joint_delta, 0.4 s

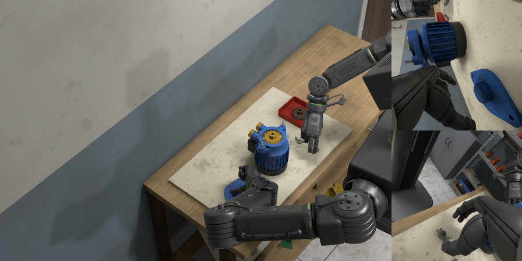R joints 82 65 -119 99 126 -50 -97, 385 -263 59, 0 0 -100, -30 95 0, 46, tips 13 10 105, 20 68 105, 5 69 105, -8 34 55, -18 33 50. L joints 75 30 -122 109 -15 -47 41, 505 22 75, 78 12 -61, -15 99 0, 49, tips 13 2 104, 12 -81 105, 5 -37 62, -8 -34 56, -18 -33 50. Torso joints 802. Base. Camera -163 1045 1623, 43 -53 -73, -82 -58 -6

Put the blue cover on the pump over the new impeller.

R500500500500500500500499t500500500i500501500m500501500r500500500l500500499 L483495502484488499506495t500493500i500506500m500500500r500500500l500500500 B500500500
